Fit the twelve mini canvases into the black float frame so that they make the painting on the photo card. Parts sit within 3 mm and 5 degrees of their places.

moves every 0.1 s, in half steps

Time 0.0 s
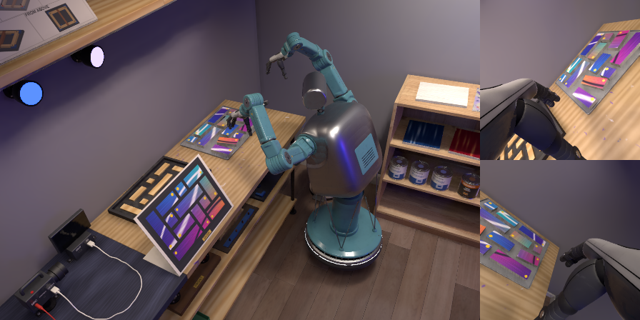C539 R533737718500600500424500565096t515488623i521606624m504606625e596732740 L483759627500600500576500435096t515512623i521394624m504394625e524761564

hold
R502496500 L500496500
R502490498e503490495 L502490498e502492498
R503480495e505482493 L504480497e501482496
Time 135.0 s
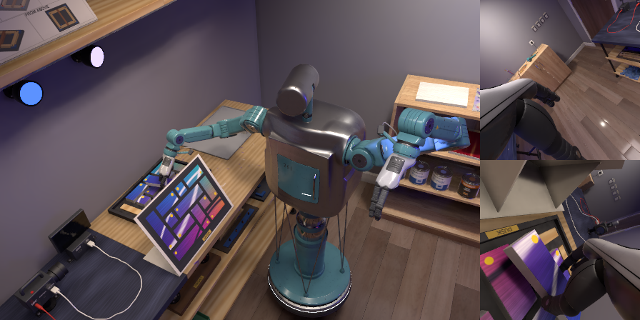C539 R386799586468594511470500405028t515517624i516577625m506545563e465770647 L585693434500600500561500579096t515512623i521394624m504394625e649683488

R401500410499516503500
R405500420499516503500
R411500430501514502500
R414504437501514502500
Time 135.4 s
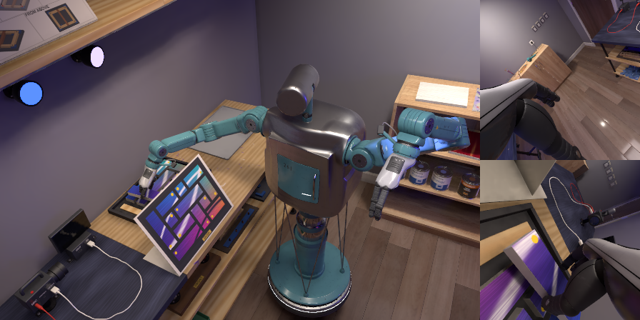C539 R370799571470594513461500408028t515517624i516577625m506545563e446762632 L585693434500600500561500579096t515512623i521394624m504394625e649683488

R414510442500514504500
R428520449500510504500
R450534466501506502500
R472538483
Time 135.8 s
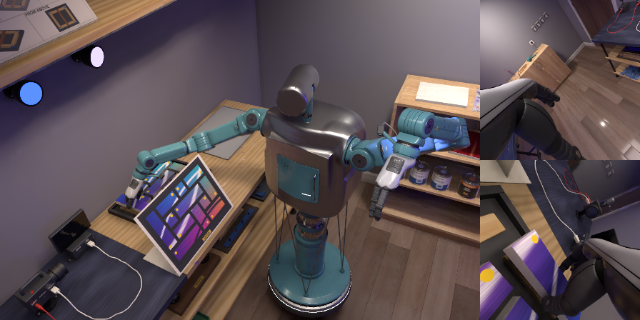C539 R355804559470594515454500411028t515517624i516577625m506545563e439763613 L585693434500600500561500579096t515512623i521394624m504394625e649683488

R488532496
R496522501
hold
hold
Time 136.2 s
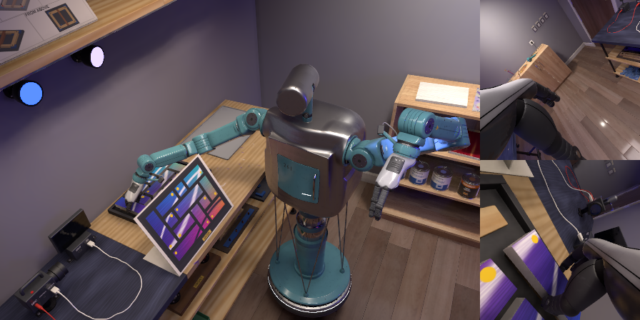C539 R354808559470594516454500411028t515517624i516577625m506545563e439764610 L585693434500600500561500579096t515512623i521394624m504394625e650683488

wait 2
R501502502
R501506502502500499500
R500510500
R499512498501500497500
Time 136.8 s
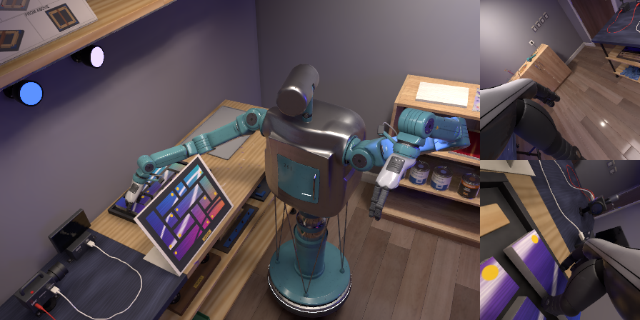C539 R354809560470594516454501411028t515517624i516577625m506545563e439764610 L585693434500600500561500579096t515512623i521394624m504394625e650683488

R500512500
R500512500
R500512500
R500512500
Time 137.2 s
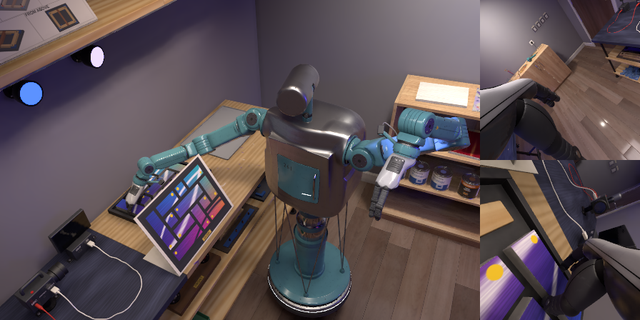C539 R354812559471594516454501411028t515517624i516577625m506545563e439765608 L585693434500600500561500579096t515512623i521394624m504394625e650683488

R500510500
R500508500
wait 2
Rt500513498i501487498
Rt500505500i500495500
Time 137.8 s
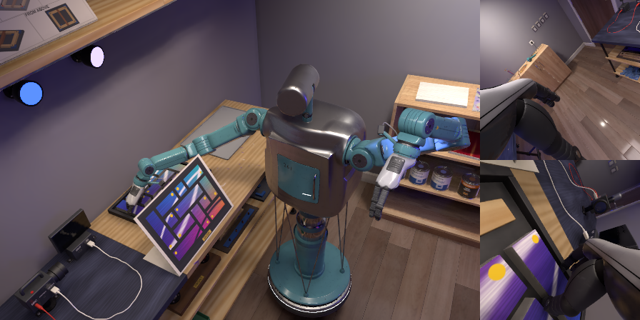C539 R354813559471594516454501411029t515516624i515576625m506545563e440765608 L585693434500600500561500579096t515512623i521394624m504394625e650683488

Rt500499500i500501500
Ri500501500
Rt500499500i500502500
Rt500499500
R501502502t500498500
R501486502
R501468504t501498500i501502500
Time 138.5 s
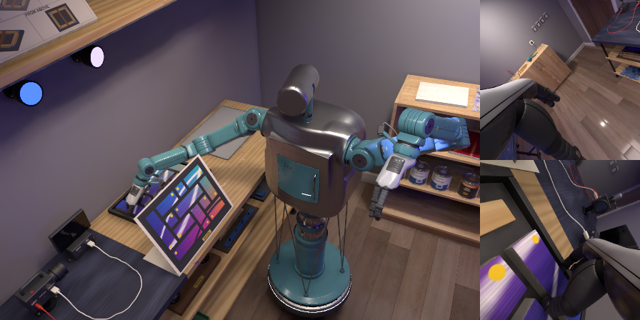C539 R354812559471594517454501411032t515515624i515579625m506545563e439765608 L585693434500600500561500579096t515512623i521394624m504394625e650683488

R510456524500506500500t501498500
R522458549500514500500t500498500i500502500m500500501
R534470579499520498500t500495500i500504500m500499505
R548484597499524498500m500498507
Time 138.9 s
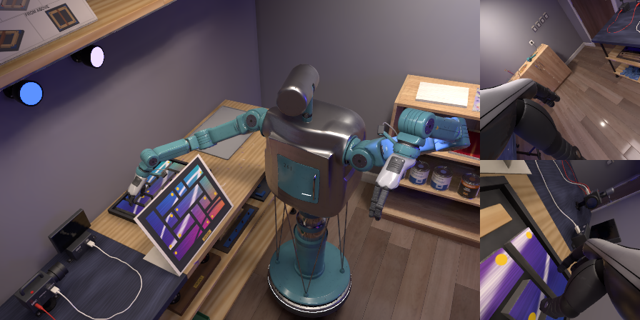C539 R357805567472594518448501415034t515513624i516581625m506545564e442763621 L585693434500600500561500579096t515512623i521394624m504394625e650683488

R558492606497526499500i500503500m500499507e558516595
R562496611497528499500m500500506e575544573
R564502621499532496500e584548565
R567502624501534497500
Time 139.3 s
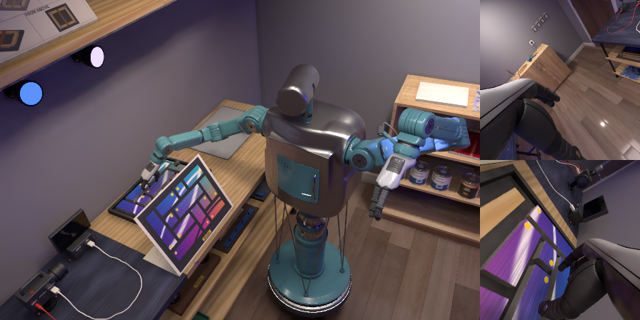C539 R371803592477595522431500428039t516509624i516584626m506543573e456768639 L585693434500600500561500579096t515512623i521394624m504394625e650683488

R572502624501534497500m500500501
R573500624499534498500
R577502622499532498500
R580502619499532498500
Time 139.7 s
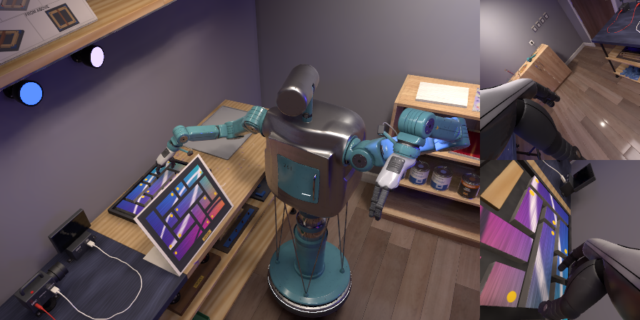C539 R387803618483595526416500446040t516509624i516584626m506543574e476775650 L585693434500600500561500579096t515512623i521394624m504394625e649683488

R581502616499534498500
R583504615499534498500
R587504614499532496500
R591504612499532496500
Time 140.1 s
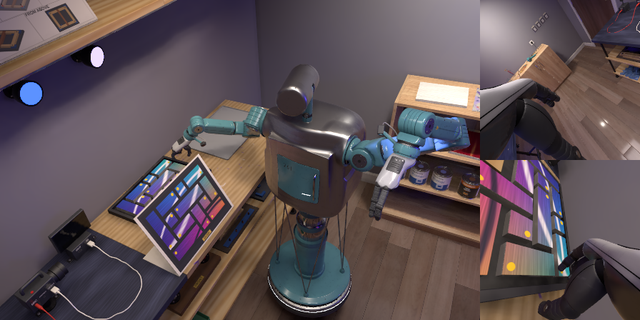C539 R404803642490596528406500467040t516509624i516584625m506543574e497778654 L585693434500600500561500579096t515512623i521394624m504394625e649683488

R592502610499532498500
R593502607499532498500
R594502604499532498500
R595502602500532500500
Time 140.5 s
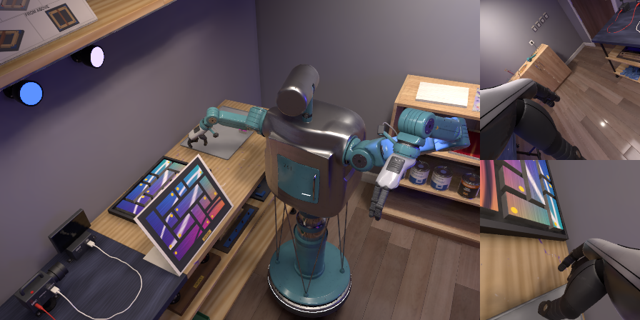C539 R424803665497596528401500490040t515509624i516584625m506543574e517777654 L585693434500600500561500579096t515512623i521394624m504394625e649683488

R598502599500530500500
R601500600499530498500
R602500597497530499500e563486481
R601500595498530501500e556490478
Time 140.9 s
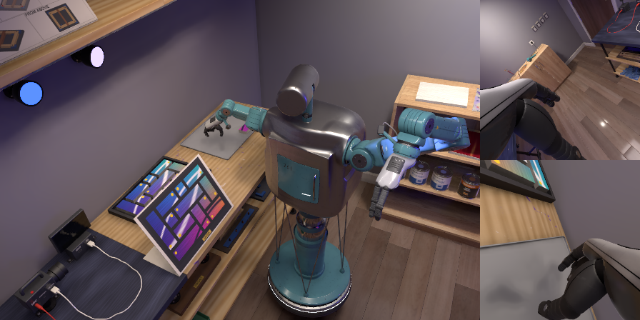C539 R445803686503596527401500512040t515509624i516584625m506543574e533774651 L585693434500600500561500579096t515512623i521394624m504394625e649683488

R603500594500532500500e537510468
R606500593500532500500e510534461
R607502589500530500500e488546460
R608504586500528500500e473544470
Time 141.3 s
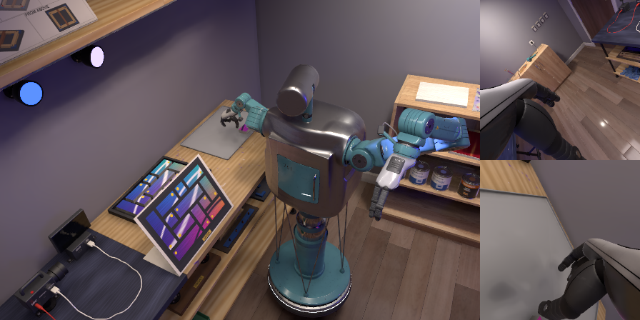C539 R467802706508597525406499533040t515509624i516584625m506543574e537779643 L585693434500600500561500579096t515512623i521394624m504394625e649683488

R601506580499526498500e465534484
R590510569497524499500e479516496
R574516554499520498500e496500501
R558520543502516499500
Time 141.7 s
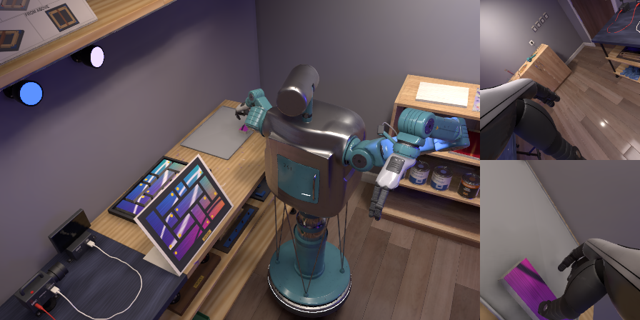C539 R487805720512597521413500549040t515509624i516584625m506543574e533782642 L585693434500600500561500579096t515512623i521394624m504394625e649683488

R537520528502510499500
R519520514500506500500e490508497
R506514504e488510496
hold
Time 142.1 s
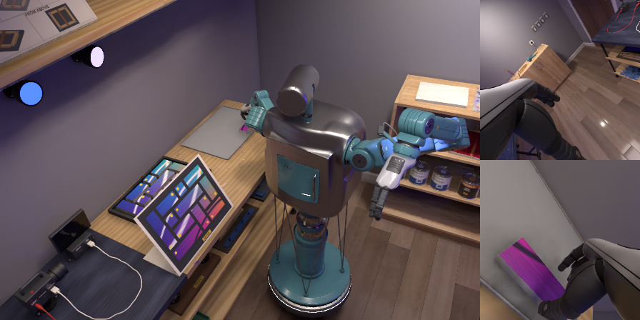C539 R492809724513597520416500554040t515509624i516584626m506543574e533783641 L585693434500600500561500579096t515512623i521394624m504394625e649683488

hold
hold
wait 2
R497500499
hold
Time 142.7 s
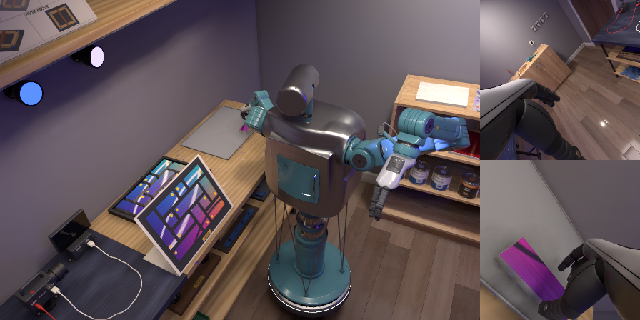C539 R492808724513597521416500554040t515509624i516584625m506543574e532783641 L585693434500600500561500579096t515512623i521394624m504394625e649683488

hold
hold
R501508502
R501516504499500498500
R501522504
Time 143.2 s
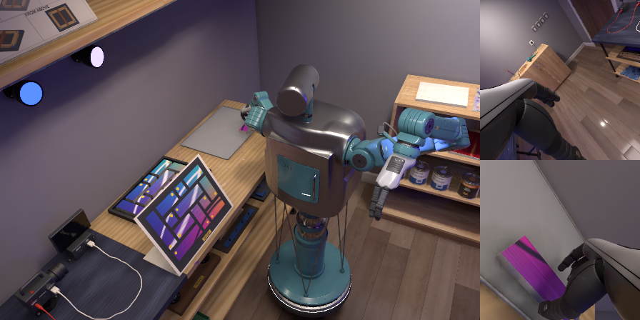C539 R492811725513597521416500554040t515509624i516584625m506543574e532783641 L585693434500600500561500579096t515512623i521394624m504394625e649683488

R501522502t500503500i500498500
R500518500t500509500i500492500
R500512500t500502500i500499500
Rt500507500i500494500m500500499
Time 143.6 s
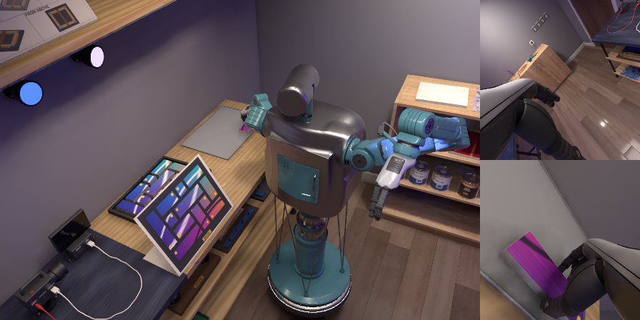C539 R492814725513597520416500554033t516514624i516580626m506543574e532784640 L585693434500600500561500579096t515512623i521394624m504394625e649683488

Rt500502500m500500501
Rt500503500
R500496500m500500501
R500482500t500508499i500492499m500500498
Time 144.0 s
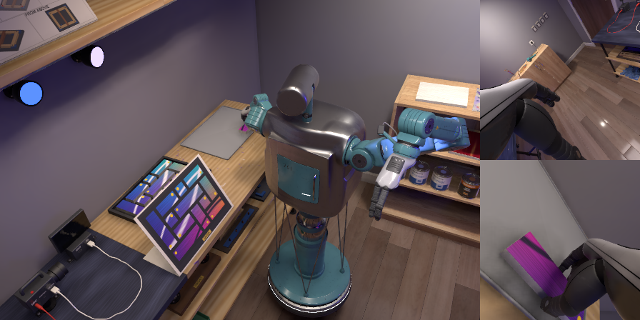C539 R492813725514597520416500554030t515515624i515578626m506543574e532784640 L585693434500600500561500579096t515512623i521394624m504394625e649683488

R497462499500498500500t501514498i501486498m500500497
R489444494500494500500t501515498i501485497m500500497
R473436487500488500500t501517498i502483497m500500497e499486518
R444448469500474500500m500500497e488492518
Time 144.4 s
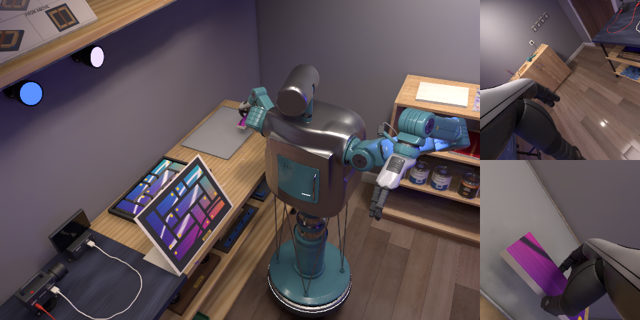C539 R488802723512597522412500548028t515516624i515576625m506543570e533781643 L585693434500600500561500579096t515512623i521394624m504394625e649683488

R413466451498460501500t501517497m500500497e480498515
R395482437498450501500m500500497e475502512
R389492428500444500500e468502513
R389498422500440500500m500500497e464504512
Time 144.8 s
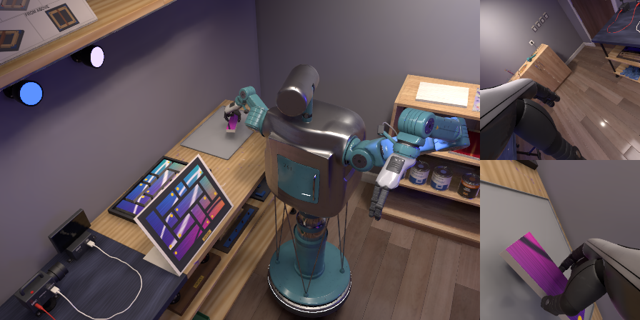C539 R466799709504597525401501512028t515517624i516576625m506543567e527782646 L585693434500600500561500579096t515512623i521394624m504394625e649683488

R390500419498438501500e458502515
R393500416498438501500m500500497e455502516
R396500413498438501500e450500516
R401500409498438501500e446498515
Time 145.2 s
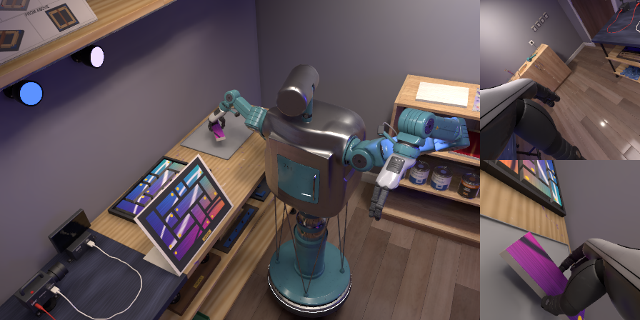C539 R443799691493597523405501468028t515517624i516576625m506543564e518782649 L585693434500600500561500579096t515512623i521394624m504394625e649683488

R404500405498436501500m500501499e441496515
R408500399498436501500
R411500396498436501500
R418500393498434501500
